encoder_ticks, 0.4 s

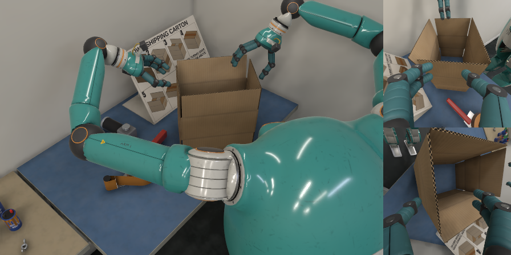R joints 94 58 -63 92 118 -75 -25, 482 -61 1104, -3 54 -84, 19 83 52, 100, tips 0 -59 145, 12 58 147, -12 58 146. L joints 63 66 -29 77 129 -88 19, 503 227 1116, -3 -84 -55, -99 10 -10, 55, tips 0 37 145, 12 -35 146, -12 -36 146. Torso joints 482. Base. Camera -433 412 1786, 70 -20 -69, -28 -96 0
3118,2708,1326,3090,3394,1197,1759,100,0,-59,145,12,58,147,-12,58,146,2764,2798,1720,2929,3518,1047,2266,55,0,37,145,12,-35,146,-12,-36,146,482,0,0,2048

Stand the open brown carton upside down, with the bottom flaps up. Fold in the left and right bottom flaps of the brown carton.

3118,2708,1326,3090,3394,1197,1759,100,0,-59,145,12,58,147,-12,58,146,2723,2789,1711,2946,3519,1084,2312,56,0,37,145,12,-36,146,-12,-36,146,482,0,0,2048
